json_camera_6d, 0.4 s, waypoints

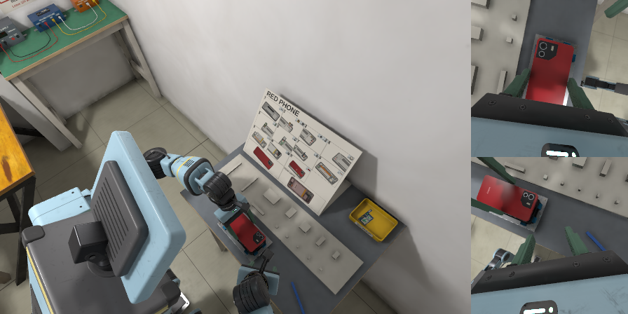R 86 348 893, 23 6 97, 96 15 -24, 60. L 29 252 1012, 42 77 48, -75 59 -29, 74. Base. Camera 1025, -11 -55 -83
{"right": {"position": [0.086, 0.348, 0.893], "rotation": [0.156, -0.987, 0.025, 0.961, 0.146, -0.236], "gripper": 0.060}, "left": {"position": [0.029, 0.252, 1.012], "rotation": [0.512, 0.240, -0.825, -0.750, 0.593, -0.293], "gripper": 0.074}, "base": [0.000, 0.000, 0.000]}

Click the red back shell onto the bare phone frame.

{"right": {"position": [0.086, 0.348, 0.893], "rotation": [0.156, -0.987, 0.025, 0.961, 0.146, -0.236], "gripper": 0.060}, "left": {"position": [0.029, 0.256, 1.013], "rotation": [0.512, 0.239, -0.825, -0.750, 0.593, -0.293], "gripper": 0.064}, "base": [0.000, 0.000, 0.001]}
